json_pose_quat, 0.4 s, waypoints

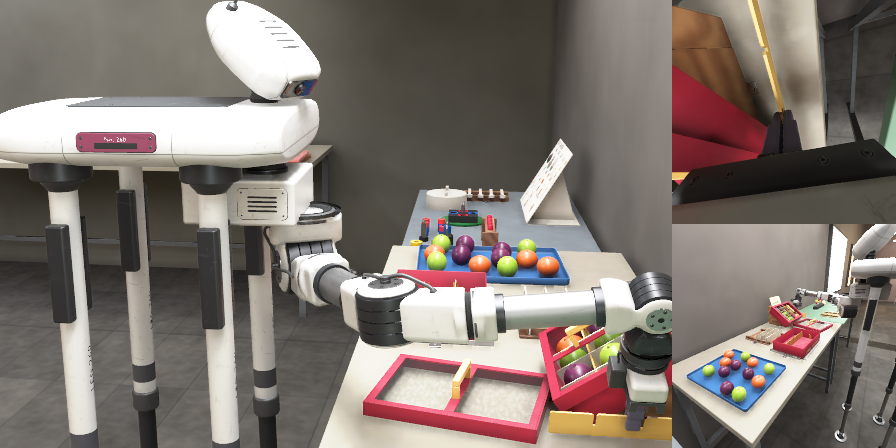R 776 -282 910, 1 35 -94, -2 -94 -35, 2. Base. Camera 493 -1426 1481, -13 96 -24, 99 13 -1
{"arm": {"position": [0.776, -0.282, 0.910], "rotation": [0.177, -0.984, 0.010, -0.005], "gripper": 0.002}, "base": [0.000, 0.000, 0.000]}

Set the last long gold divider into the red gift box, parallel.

{"arm": {"position": [0.727, -0.295, 0.972], "rotation": [0.176, -0.984, 0.010, -0.006], "gripper": 0.000}}
